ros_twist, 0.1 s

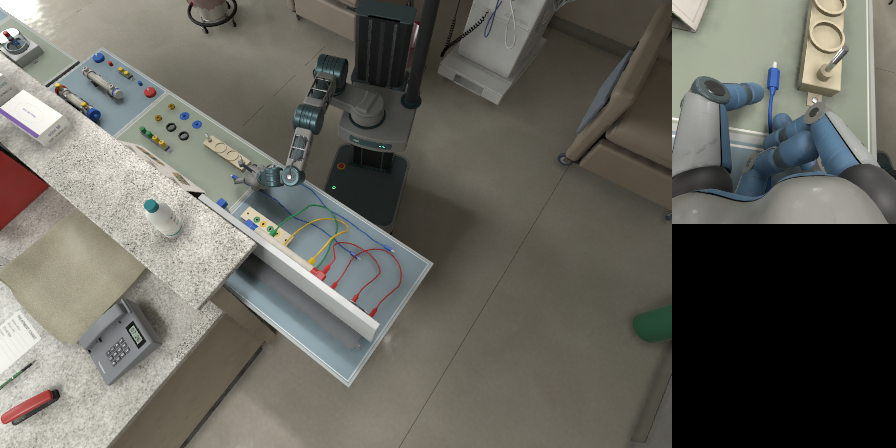R 438 -418 822, -24 -67 -70, -66 65 -39, 20, tips 0 -43 158, -16 0 125, 0 -4 145, 23 0 95. Base. Camera 1149 227 2247, -39 -14 -91, -29 96 -3

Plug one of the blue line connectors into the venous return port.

twist: {linear: {x: -0.032, y: -0.068, z: -0.025}, angular: {x: 0.00, y: 0.00, z: -0.05}}
gripper: {position: 0.005}
thumb: {thumb_x: 0.000, thumb_y: 0.000, thumb_z: 0.000}
index: {index_x: 0.000, index_y: 0.000, index_z: 0.000}
middle: {middle_x: 0.000, middle_y: 0.000, middle_z: 0.000}
ring: {ring_x: 0.000, ring_y: 0.000, ring_z: 0.000}
cmd_vel: {linear: {x: 0.000, y: 0.000}, angular: {z: 0.00}}
